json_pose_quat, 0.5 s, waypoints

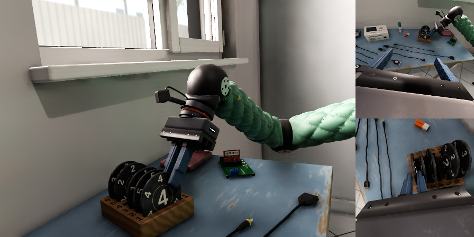R 754 -379 85, 53 31 -79, 46 -89 -4, 12. L 655 35 262, 47 -79 -40, -88 -47 -10, 110. Camera 863 120 292, -25 -95 -18, -96 27 -7
{"right": {"position": [0.754, -0.379, 0.085], "rotation": [0.098, -0.920, -0.216, -0.312], "gripper": 0.012}, "left": {"position": [0.655, 0.035, 0.262], "rotation": [0.245, 0.704, -0.452, 0.490], "gripper": 0.110}}

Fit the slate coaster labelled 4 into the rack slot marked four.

{"right": {"position": [0.757, -0.377, 0.080], "rotation": [0.095, -0.920, -0.216, -0.313], "gripper": 0.000}, "left": {"position": [0.654, 0.034, 0.262]}}
